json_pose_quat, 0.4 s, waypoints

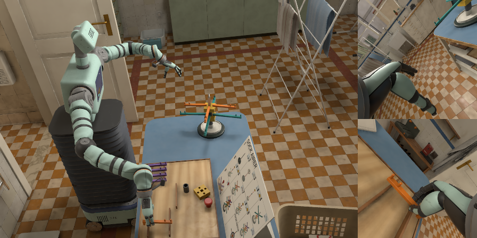R 387 -767 60, 0 0 -100, -2 -100 0, 7, tips 13 30 104, 20 50 105, 5 48 105. L 505 240 150, 0 0 -100, -100 0 0, 81, tips 13 10 103, 18 -89 104, 3 -90 105. Base. Camera 598 -1637 1256, -4 79 -61, 99 -3 -10
{"right": {"position": [0.387, -0.767, 0.060], "rotation": [0.001, -1.000, 0.011, -0.001], "gripper": 0.007, "thumb": [0.013, 0.030, 0.104], "index": [0.020, 0.050, 0.105], "middle": [0.005, 0.048, 0.105]}, "left": {"position": [0.505, 0.240, 0.150], "rotation": [0.001, 0.707, -0.707, -0.001], "gripper": 0.081, "thumb": [0.013, 0.010, 0.103], "index": [0.018, -0.089, 0.104], "middle": [0.003, -0.090, 0.105]}, "base": [0.000, 0.000, 0.000]}

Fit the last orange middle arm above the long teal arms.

{"right": {"position": [0.415, -0.643, 0.128], "rotation": [-0.001, -1.000, -0.025, -0.001], "gripper": 0.000, "thumb": [0.014, 0.045, 0.099], "index": [0.019, 0.043, 0.103], "middle": [0.005, 0.040, 0.101]}, "left": {"position": [0.505, 0.241, 0.150]}}
